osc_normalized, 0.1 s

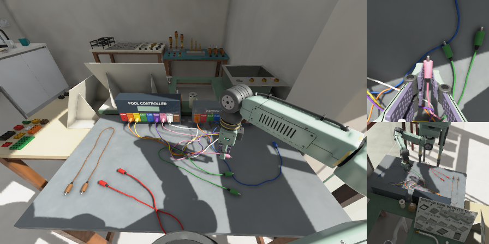R 597 -148 69, -1 -3 -100, -95 32 0, 13. Base. Camera 241 2 516, 77 2 -63, 2 -100 0

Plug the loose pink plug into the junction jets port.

[0.078, -0.089, 0.040, 0.003, 0.001, 0.242, 1.00, 0.000, 0.000, 0.000]
